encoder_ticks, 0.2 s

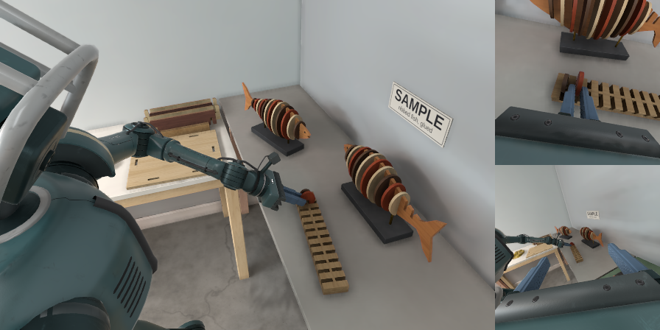R joints -11 48 57 107 -48 88 -45, 333 -407 316, 53 84 -8, 84 -53 -2, 110. L joints 48 57 -71 109 17 -38 -122, 561 209 42, 80 -26 -54, -31 -95 0, 11. Torso joints 298. Base. Camera 204 -372 681, 27 75 -60, 91 -40 -8
1921,2596,2700,3270,1497,3052,1532,110,2596,2694,1236,3283,2241,1616,665,11,298,0,0,2048

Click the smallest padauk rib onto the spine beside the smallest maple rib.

1921,2596,2700,3270,1496,3052,1532,110,2596,2694,1236,3282,2241,1616,665,0,298,0,0,2048
